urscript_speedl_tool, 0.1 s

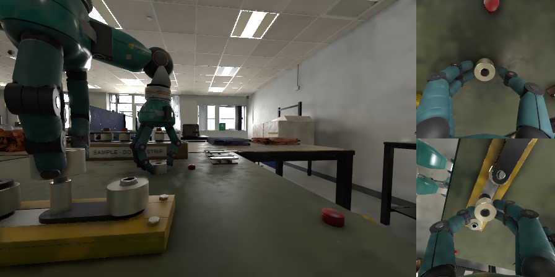R -145 21 143, 0 100 1, -56 -1 83, 30, tips 0 -26 145, 12 21 146, -12 21 146. L -121 74 360, -1 100 1, 62 0 78, 45, tips 0 31 146, 12 -30 147, -12 -30 147. Base. Camera 101, 0 5 100, 100 0 0

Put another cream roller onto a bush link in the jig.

speedl(in_tool([-0.002, 0.001, 0.055, 0.00, 0.00, 0.00]), a=5) # right
rq_move(225) # right
set_thumb([0.000, 0.000, 0.000]) # right
set_index([0.000, 0.000, 0.000]) # right
set_middle([0.000, 0.000, 0.000]) # right
speedl(in_tool([0.002, -0.001, 0.021, 0.00, 0.00, 0.00]), a=5) # left
rq_move(164) # left
set_thumb([0.000, 0.000, 0.000]) # left
set_index([0.000, 0.000, 0.000]) # left
set_middle([0.000, 0.000, 0.000]) # left
set_base([0.000, 0.000, 0.00])
